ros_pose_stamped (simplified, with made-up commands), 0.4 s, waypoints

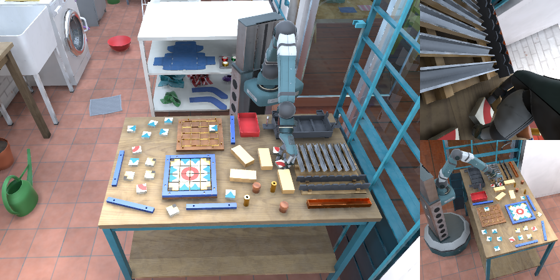R 582 -255 17, 0 -36 -93, 100 -1 0, 29, tips 15 16 124, 15 77 125, 6 43 74. Base. Camera 1301 -932 1067, -65 29 -70, 41 91 0
pose: {position: {x: 0.5824, y: -0.2553, z: 0.0168}, orientation: {x: 0.697, y: 0.693, z: -0.127, w: 0.130}}
gripper: {position: 0.0291}
thumb: {thumb_x: 0.0154, thumb_y: 0.0160, thumb_z: 0.1243}
index: {index_x: 0.0150, index_y: 0.0768, index_z: 0.1255}
middle: {middle_x: 0.0063, middle_y: 0.0434, middle_z: 0.0741}
base: {forward: 0.0000, left: 0.0000, turn_left: 0.000}

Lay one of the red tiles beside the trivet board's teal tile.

pose: {position: {x: 0.5825, y: -0.2553, z: 0.0171}, orientation: {x: 0.702, y: 0.689, z: -0.126, w: 0.127}}
gripper: {position: 0.0185}
thumb: {thumb_x: 0.0154, thumb_y: 0.0220, thumb_z: 0.1243}
index: {index_x: 0.0150, index_y: 0.0692, index_z: 0.1255}
middle: {middle_x: 0.0064, middle_y: 0.0433, middle_z: 0.0732}
